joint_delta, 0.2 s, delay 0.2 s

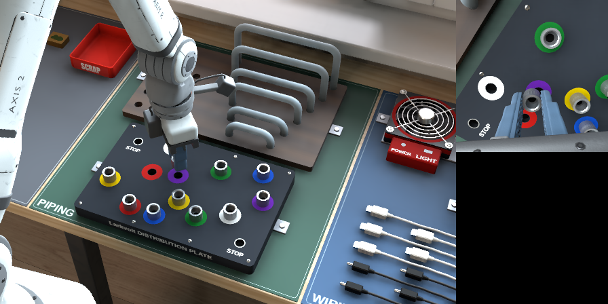R joints 14 36 122 0 21 40, 485 -103 47, 1 0 -100, -81 -59 0, 21. Torso joints 495. Camera -251 -409 939, 64 19 -74, 27 -96 -1

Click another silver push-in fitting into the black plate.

R505494516497493498479
